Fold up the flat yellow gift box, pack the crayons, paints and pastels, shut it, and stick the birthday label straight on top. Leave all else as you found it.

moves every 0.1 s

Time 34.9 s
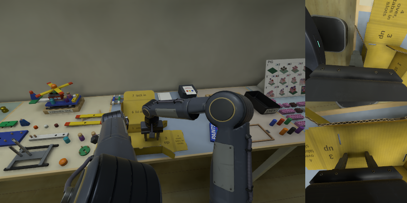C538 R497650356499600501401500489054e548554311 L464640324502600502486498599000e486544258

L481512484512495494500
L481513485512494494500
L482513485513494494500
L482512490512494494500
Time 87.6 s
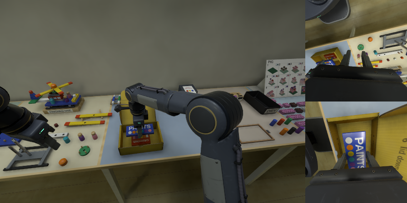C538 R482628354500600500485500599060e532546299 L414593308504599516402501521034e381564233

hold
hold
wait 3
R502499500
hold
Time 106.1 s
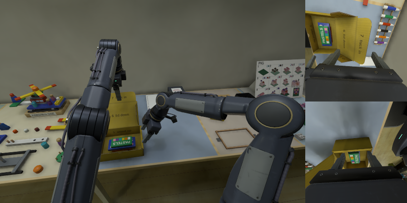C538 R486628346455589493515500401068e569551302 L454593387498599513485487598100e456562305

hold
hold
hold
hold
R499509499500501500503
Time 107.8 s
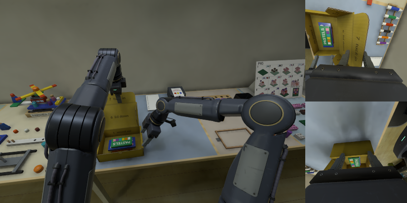C538 R485635346454588493516500401071e569554306 L455597379497598519485481597033e460550292

L503488483500500500469e504490484
L503489478
L503491473
L502494480501501500500
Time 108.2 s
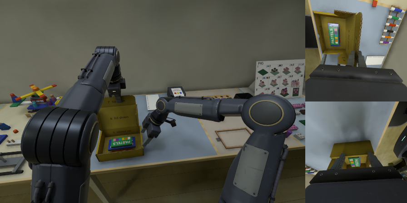C538 R485635347453588493515500401071e569554306 L457593370498598518485482597009e460544283

L500495492
L499498499
L499497500501500500495
hold
hold
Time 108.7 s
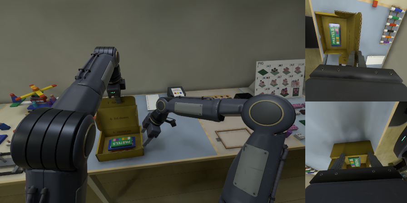C538 R485635347453588493515500401071e569554306 L457593369498598519485481597009e460543280

hold
hold
hold
hold
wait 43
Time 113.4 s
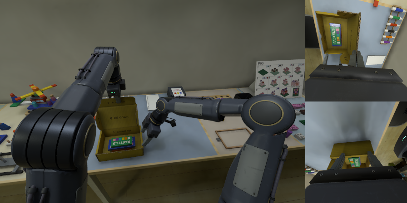C538 R485635347453588493515500401071e569554306 L457593369498598518485482597002e460543280

L499496500503500501500
L499497499509500502500
L499498499516500503500
L499499500520500503500
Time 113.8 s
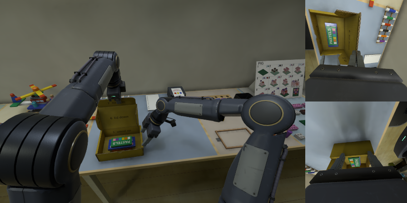C538 R485635347453588493515500401071e569554306 L457593369496596528485471595002e460540274

L498501503520500503500
L498502505520500504500e502492471
L498504506521500504500e505494474
L498505506520500504500
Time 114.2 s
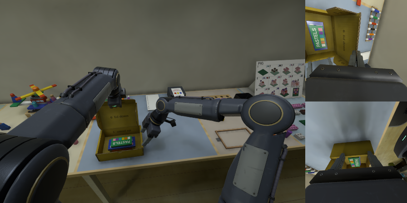C538 R485635347453588493515500401071e569554306 L457595371492582557487443581002e460536261

L499506506520500503500
L499508507519500503500
L499509507519500503500
L499510507519500503500
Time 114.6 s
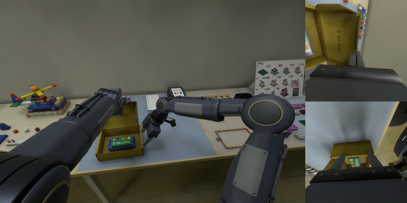C538 R485635347453588493515500401071e569554306 L456598373489565575490424564002e463535255

L499511506518500503500
L499512506518499503500
L499512506517499503500
L499508503510499502500
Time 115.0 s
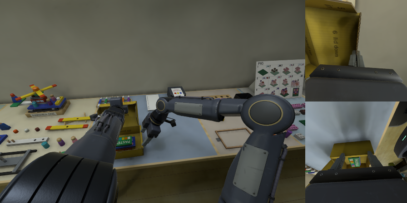C538 R485635347453588493515500401071e569554306 L456603376487539591494408539002e476539256

hold
hold
hold
L499507500500498501522
L499511499501498502540
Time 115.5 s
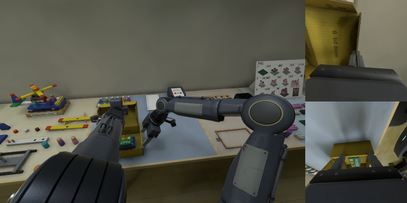C538 R485635347453588493515500401071e569554306 L456603377487537592494407537002e479540258

L500514495500498502540
L501516488498498501540
L502511477493498499529
L504507466487499499500
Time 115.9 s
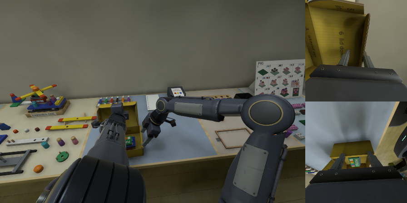C538 R485635347453588493515500401071e569554306 L456607372485538591494407538047e483542255

L505504458484499498500
L506504455484499498500
L506508452483500498500
L506514453484500498500
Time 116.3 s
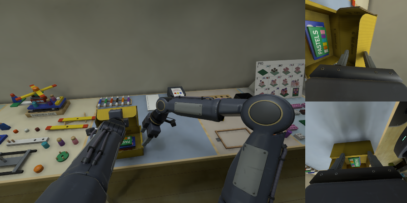C538 R485635347453588493515500401071e569554306 L459608354486556582492417556047e475538238

L506524454484500498500
L506531456484500498500
L505534462483500498500e490499491
L504534468483500498500e492498501
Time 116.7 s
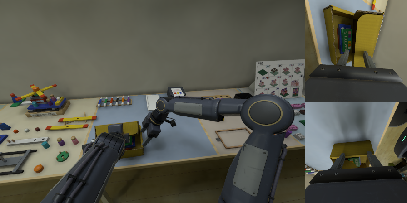C538 R485635347453588493515500401071e569554307 L462618336488572569489430571046e469537228

L503533476485500498500
L502531483487500498500
L501527489489500498500
L500524492491500499500
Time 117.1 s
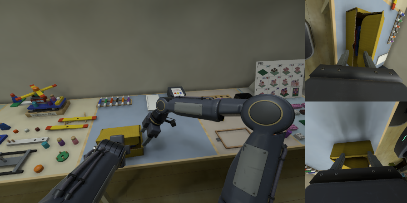C538 R485635347453588493514500401071e569554306 L463629328490582557488442581046e467536231

L500521494494499499500
R501508497 L500518494495499499500
L501504489494500499500
L502489485493500499500
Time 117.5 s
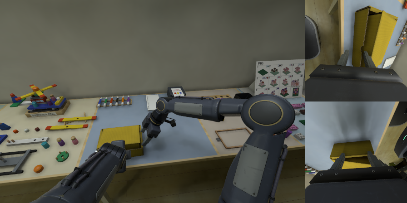C538 R485635347453588493514500401071e569554306 L464636324491586550487449585046e466535235

L501478491
L500476502
R501508497500499498500 L498486513
L497499520
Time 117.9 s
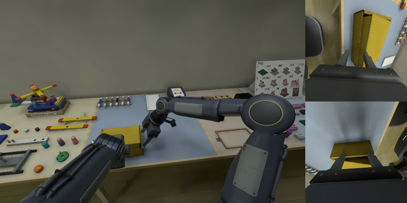C538 R485635347454588493514500401071e569554306 L464628324492589546487454588046e461535231

L497515515
L499524506
L500525500
L500520499
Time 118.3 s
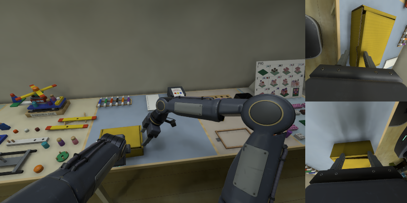C538 R485635347454588493514500401071e569554306 L463636328492589546487454588046e465535240

L500511499
hold
hold
R501502497 L499485499498493498500e504502489
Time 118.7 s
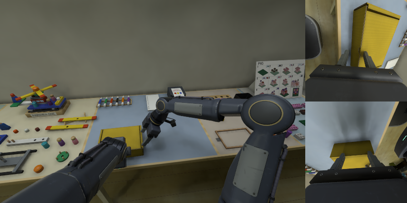C538 R485635347454588494514500401071e569554306 L463638328492588546487453587046e466535242

R502493499501499498500 L499469499496486496500
R509477509507499500500 L499465501496482495500
R516463521513498503500 L498472503496482495500
R523465529516498504500 L498481506496483495500
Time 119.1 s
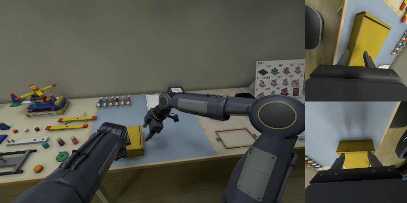C538 R489626351453588501515509402071e572551300 L463626328488591539464460584046e469536236

R527472534518499504471 L497487508496483495500
R529482538518499504500 L496492510497483495500
R532490541517499505500 L496495511497483496500
R534495543517499505500 L496496512496483496500
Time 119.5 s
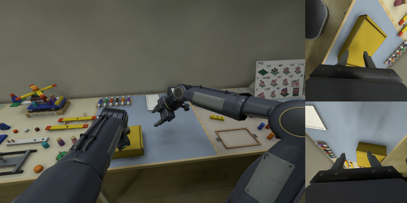C538 R499618365448583519516532407069e579550295 L461622332486594532444466575046e474537242

R534496542518499505500 L496497512496483495500e515506522
R533495541518499504500 L496497511497483495500
R533496541517499504500 L496498512497483495500
R533496541517499504500 L496498512497483495500
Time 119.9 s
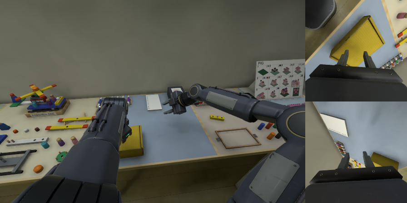C538 R515616385441570540514558420042e587556296 L460621338486597522422476558046e479540252

R534496542518499505500 L496497512496482495500
R533494541518499505500 L497497512496483495500
R534494541518499504500 L496497512497483495500
R533494540518499504500 L496497512497483495500
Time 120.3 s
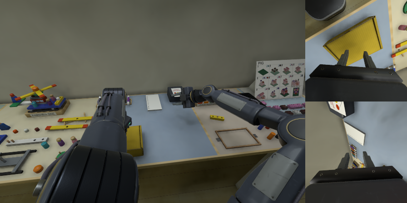C538 R530614404436554555511577437042e598569300 L458620344489599513408485537046e481542262

R533494540517499505500 L496497512497483495500e504509524
R533495541517499505500 L496497512497483495500e504510524
R534494541518499505500 L496497512497483495500
R533493540518499504500 L497497512496483495500
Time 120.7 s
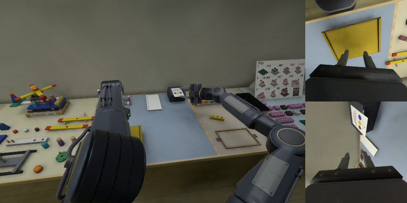C538 R545612421432534565506591459042e605589308 L457618349493600506401493513046e482546271

R531494537517499504500 L497497512496483495497
R519497522511500503500 L497497512497483495500
R507498507 L497497511497484495500
R499496499 L498498506498490497500
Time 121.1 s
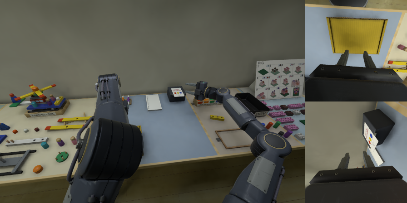C538 R554611432430520569502596474042e604602313 L456617354500600499401500488043e480549280

hold
hold
hold
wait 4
R498499499 L498499499
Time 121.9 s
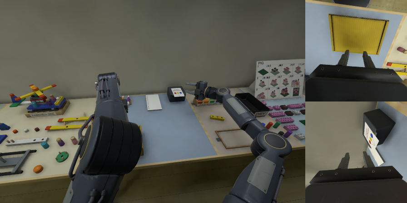C538 R554611432430520569502596474042e604602313 L456617355501600499401501485043e479550281

hold
hold
hold
R499521496500499499500
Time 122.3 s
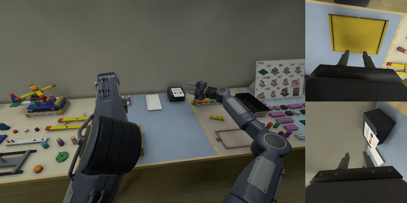C538 R553611432430520569502596474042e604602313 L456617355501600499401501485043e479550281

R499543493501498499500
R498553493
R496548495
R492529502
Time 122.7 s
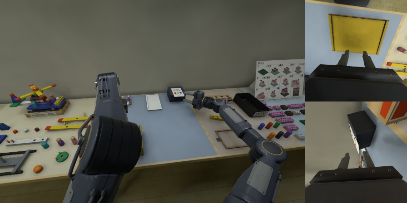C538 R553628430429520568503597475042e607614312 L456617355501600499401501485043e479550281

R489509509
R486497515
R487494517500500500488
R489493513
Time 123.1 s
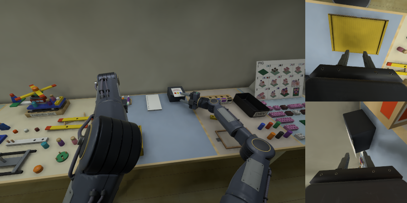C538 R548632435429520568503597475042e601616318 L456617355501600499401501485043e479550281

R494493507
R497495503
hold
hold
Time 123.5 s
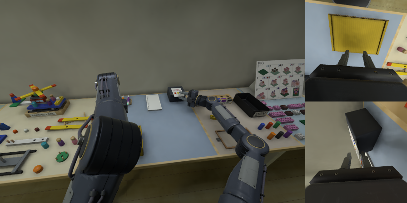C538 R546631438429520568503597475030e598615320 L456617355501600499401501485043e479550281

R500498499500500500470
hold
hold
hold
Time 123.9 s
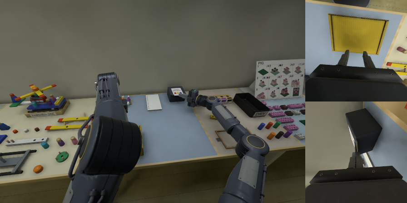C538 R546630438429520568503597475000e598615320 L456617355501600499401501485043e479550281

hold
hold
R499493499
R499484500
R498470503
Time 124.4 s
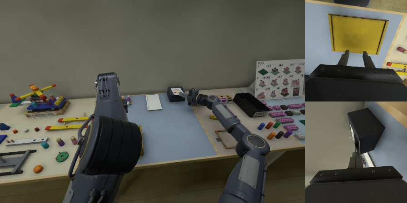C538 R546629438429520568503597475000e598614320 L456617355501600499401501485043e479550281

R497460504
R489458496
R480464485
R471478471
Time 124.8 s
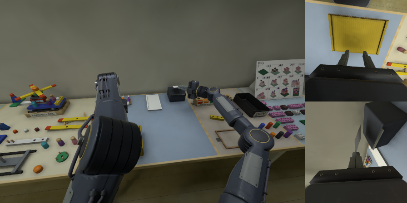C538 R542612437429520568503597475000e597603320 L456617355501600499401501485043e479550281

R465492460
R463500456
R462500455
R461500455500499500500
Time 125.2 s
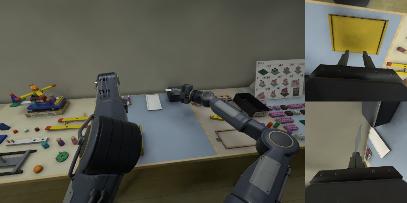C538 R527610419430520568503597475000e605595310 L456617355501600499401500485043e479550282

R460500455
R461499456
R461499455
R461500455
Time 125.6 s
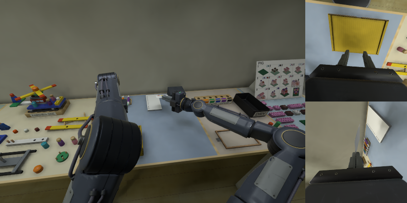C538 R511610401429520568503597475000e605585305 L456617355501600499401500485043e479550282

R462500457500499500500
R461499456
R461500456
R462500457500499499500e479475501
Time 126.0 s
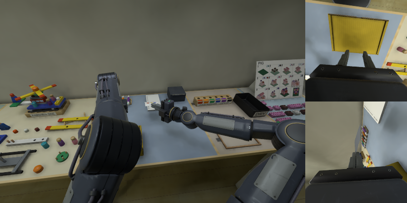C538 R495611383429520567503597475000e599574303 L456617355501600499401500485043e479550282

R461500455e476477503
R462500456
R461500456500499500500
R463502457
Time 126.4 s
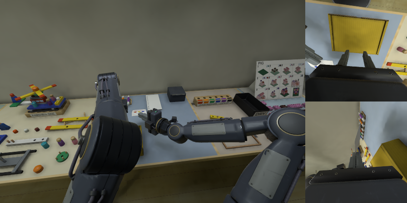C538 R479611364428520567504597475000e588564305 L456617355501600499401500485043e479550282

R465505460e469491514
R466508461e467498520
R464511459e464504524 L502499501501500499503
R460508455e462508526 L507502503501500499503
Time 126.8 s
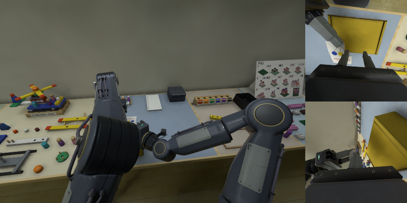C538 R466615349430521569504597475000e573561312 L455617355501600498401500486042e479550282

R468514463e464512525
R472510466 L508497506
R478507471
hold
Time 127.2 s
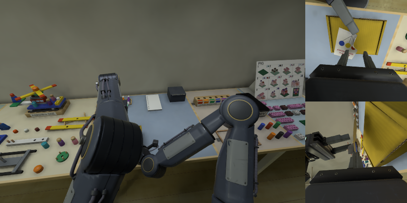C538 R458619339430520569503597476000e561564319 L456618355499600498401499487045e480550282

hold
hold
L500499499501499499500
hold
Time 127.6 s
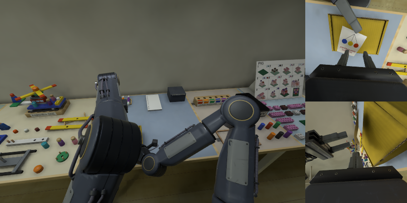C538 R458619339428520567504597475000e563564318 L456617355501600499401501485045e479550282

hold
hold
hold
hold
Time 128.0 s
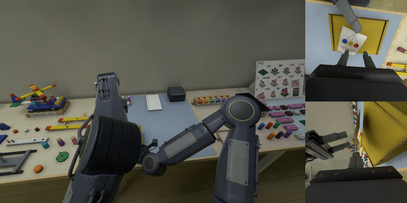C538 R458619339428520566504597475000e563564318 L456617355501600499401501485045e479550282

R500499500
hold
hold
R500500499
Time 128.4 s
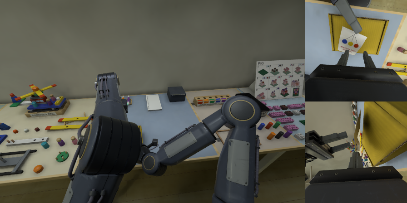C538 R458619339428520566504597475000e563564318 L456617355501600499401501485045e479550282

hold
R500500498500497501500
R499499495499493502500
R499499494499491503500
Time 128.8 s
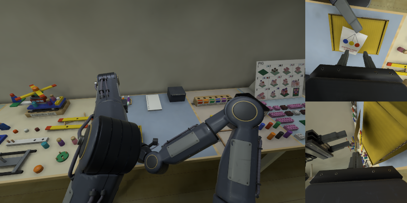C538 R458619338425520563504597474000e566565318 L456617355501600499401501485045e479550282

R498498493500490503500
R498498493500490503500
R498498493499489503500e521516503
R499499493499489503500e522519504
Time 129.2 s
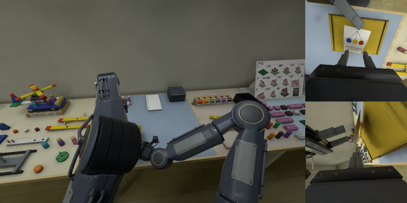C538 R457618336414516549503596474000e573570319 L456617355501600499401501485045e479550282

R499499493499489503500e521520504
R499498494500492502500e515516503
Re507509502
R499500498500499501500
